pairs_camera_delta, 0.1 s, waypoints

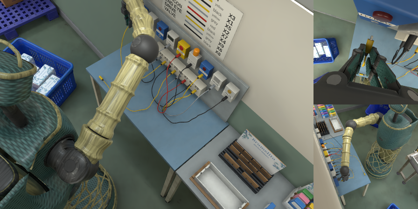R -152 -480 1583, -2 47 88, 64 68 -34, 13. Base. Camera 2272, 6 -49 -87

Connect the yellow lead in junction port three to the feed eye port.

position x=+0 y=+0 z=+0 rotation rx=+0.1 ry=-0.1 rz=-0.1 grip=-13 | base forward=+0 left=+0 turn_left=+0.0
